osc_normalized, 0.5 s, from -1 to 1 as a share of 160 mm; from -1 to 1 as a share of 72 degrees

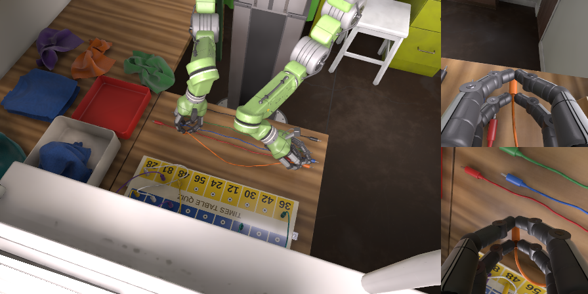R 416 -162 85, 17 -22 -96, -40 87 -27, 0, tips 18 -5 147, 18 7 147, -18 11 147, -18 -7 147. L 414 252 67, 3 82 -57, 99 5 12, 0, tips 18 6 147, 18 -6 147, -18 -11 147, -18 7 147. Base. Camera 911 99 942, -46 -13 -88, -30 95 2

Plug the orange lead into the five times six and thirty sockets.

[0.050, 0.043, 0.126, 0.055, -0.052, -0.040, 1.00, 0.000, 0.000, 0.000, 0.000, 0.000, 0.000, 0.000, 0.000, 0.000, 0.000, 0.000, 0.000, 0.047, -0.032, 0.156, -0.183, -0.166, 0.173, 1.00, 0.000, 0.000, 0.000, 0.000, 0.000, 0.000, 0.000, 0.000, 0.000, 0.000, 0.000, 0.000, 0.000, 0.000, 0.000]
